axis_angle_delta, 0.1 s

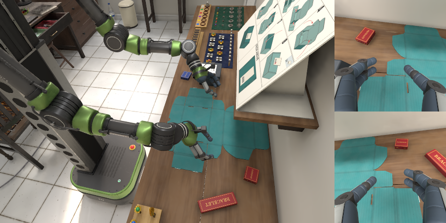R 722 -132 882, 68 5 -73, 4 -100 -4, 60, tips 0 -39 145, 12 38 147, -12 38 147. L 720 203 882, 68 -5 -73, -4 -100 4, 59, tips 0 39 145, 12 -38 147, -12 -38 147. Base. Camera 719 -549 1581, -22 62 -76, 97 23 -9

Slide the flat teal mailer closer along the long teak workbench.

right position: 1.0 0.1 -4.8; rotation: 0.02 1.00 0.06 4.1; gripper: 6.0; thumb: 0.0 0.0 0.0; index: 0.0 0.1 0.0; middle: 0.0 0.1 0.0
left position: 0.9 0.1 -4.8; rotation: -0.01 1.00 0.01 4.1; gripper: 6.0; thumb: 0.0 0.0 0.0; index: 0.0 -0.1 0.0; middle: 0.0 -0.1 0.0
base: 0.0 0.0 0.0
